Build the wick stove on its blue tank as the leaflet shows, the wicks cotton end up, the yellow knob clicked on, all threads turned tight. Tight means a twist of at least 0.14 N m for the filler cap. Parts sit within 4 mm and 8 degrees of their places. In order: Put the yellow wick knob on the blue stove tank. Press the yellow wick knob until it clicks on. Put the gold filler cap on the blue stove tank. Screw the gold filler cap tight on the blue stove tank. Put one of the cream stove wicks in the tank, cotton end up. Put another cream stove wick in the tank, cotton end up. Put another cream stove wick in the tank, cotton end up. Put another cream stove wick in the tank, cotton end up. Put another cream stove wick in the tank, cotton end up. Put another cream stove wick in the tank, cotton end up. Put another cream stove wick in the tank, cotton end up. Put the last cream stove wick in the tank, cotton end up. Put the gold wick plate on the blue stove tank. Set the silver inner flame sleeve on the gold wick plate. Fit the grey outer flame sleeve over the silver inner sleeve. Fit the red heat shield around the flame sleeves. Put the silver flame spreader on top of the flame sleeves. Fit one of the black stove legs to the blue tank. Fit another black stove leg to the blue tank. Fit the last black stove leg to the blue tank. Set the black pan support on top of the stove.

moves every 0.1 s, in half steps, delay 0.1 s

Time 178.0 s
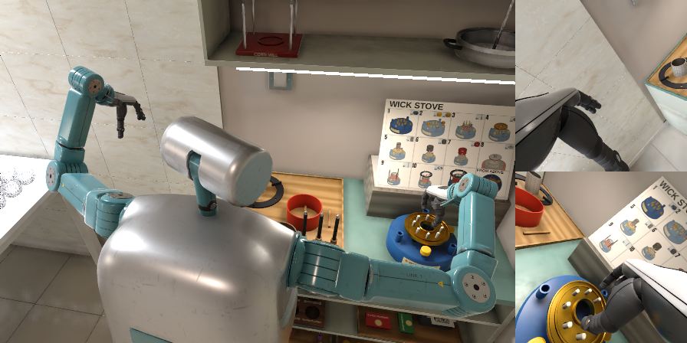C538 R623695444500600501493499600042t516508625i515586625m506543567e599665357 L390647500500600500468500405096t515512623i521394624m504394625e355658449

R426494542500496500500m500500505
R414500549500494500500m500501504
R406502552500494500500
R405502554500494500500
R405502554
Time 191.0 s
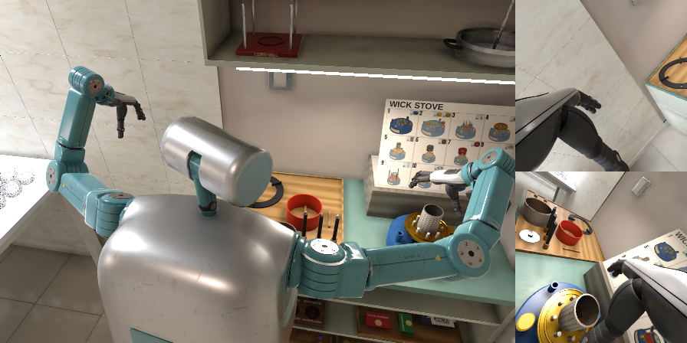C538 R621680443501600500442500582096t515472614i521622614m504623615e600655370 L390647500500600500468500405096t515512623i521394624m504394625e355658450

R410478499497482501500t500503501i500497500m500499499
R396492500499482502500t500494496i500497502m500497502e503498467
R392500501501482503500t500497498m500496503
R392508501501480503500t500499500
R394512502499480502500t500503501
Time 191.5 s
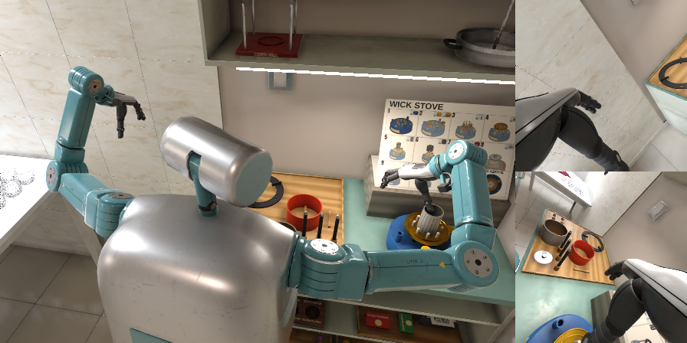C538 R598678443501600500431501572096t515472614i521617618m504618619e600654364 L390646500500600500468500405096t515512623i521394624m504394625e355658450

R394512500499482502500t500504502
R392514499499482502500t500505503i500497502m500498501
R394516500499480502500t500510504i500492503m500495501
R394518502501480503500t500501501i501500500m500501500
R394520502501480503500m500502499
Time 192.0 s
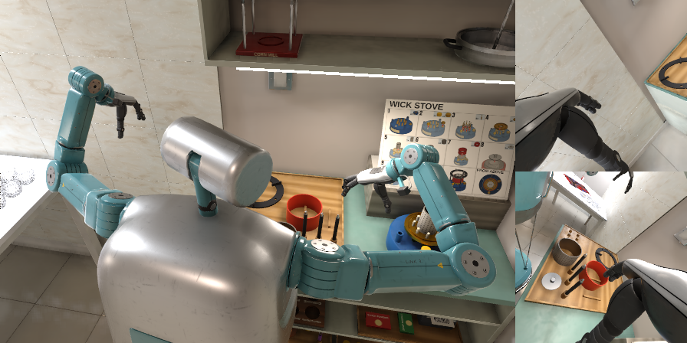C538 R569681442501600499419501559096t515481619i521611620m504614620e600657365 L390647500500600500468500405096t515512623i521394624m504394625e355658450

R394520502499482502500e494516536
R396522502500482500500i500502499e491518544
R396524500500480500500e489520549
R398528501499480502500
R398530501499482502500
